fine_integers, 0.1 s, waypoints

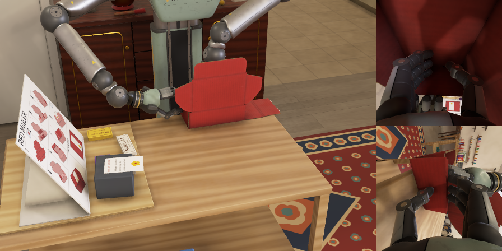R 473 -124 59, 0 96 -29, -1 29 96, 28, tips 0 -20 144, 23 25 147, 0 25 147, -23 25 147. L 492 -74 28, 0 -32 -95, 100 1 -1, 26, tips 0 23 145, 23 -21 146, 0 -21 146, -23 -22 146. Base. Camera 2059 -471 934, -84 20 -51, 24 97 -2
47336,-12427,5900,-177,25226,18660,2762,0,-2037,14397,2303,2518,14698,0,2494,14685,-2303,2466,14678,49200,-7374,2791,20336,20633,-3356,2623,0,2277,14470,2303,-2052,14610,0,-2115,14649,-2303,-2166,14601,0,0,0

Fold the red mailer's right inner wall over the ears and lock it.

47253,-12055,5779,-259,25188,18708,1262,0,-1833,14364,2303,1976,14589,0,1950,14595,-2303,1998,14571,49190,-8531,3140,20212,20578,-3449,2690,0,2369,14519,2303,-2377,14731,0,-2151,14659,-2303,-2221,14715,70,4,3
